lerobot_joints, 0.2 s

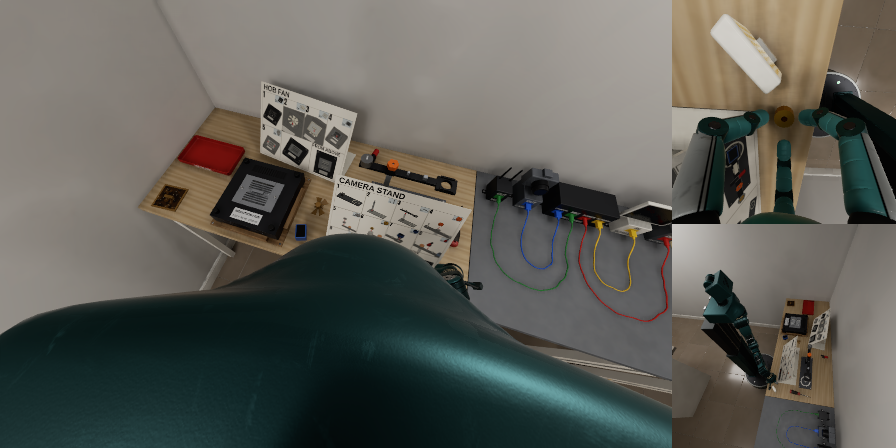R joints 63 -1 98 20 -63 148, 270 -303 879, 0 1 -100, -82 57 1, 41, tips 0 -29 152, 25 14 152, -25 14 153. Torso joints 819. Base. Camera 89 10 1691, 40 7 -91, 17 -99 0
{"j1.pos": 63.4, "j2.pos": -0.6, "j3.pos": 97.9, "j4.pos": 20.3, "j5.pos": -62.8, "j6.pos": 147.6, "grip.pos": 28, "thumb_x.pos": 0.0, "thumb_y.pos": -29.2, "thumb_z.pos": 152.2, "index_x.pos": 24.9, "index_y.pos": 14.4, "index_z.pos": 152.3, "middle_x.pos": -24.7, "middle_y.pos": 14.3, "middle_z.pos": 152.7, "t1.pos": 819.3, "forward.pos": 0.0, "left.pos": 0.0, "turn_left.pos": 0.0}

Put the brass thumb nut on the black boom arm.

{"j1.pos": 63.4, "j2.pos": -0.8, "j3.pos": 96.6, "j4.pos": 20.9, "j5.pos": -61.2, "j6.pos": 146.3, "grip.pos": 28, "thumb_x.pos": 0.0, "thumb_y.pos": -29.3, "thumb_z.pos": 152.2, "index_x.pos": 24.9, "index_y.pos": 14.9, "index_z.pos": 152.4, "middle_x.pos": -24.9, "middle_y.pos": 14.5, "middle_z.pos": 152.8, "t1.pos": 819.2, "forward.pos": 0.0, "left.pos": 0.0, "turn_left.pos": 0.0}
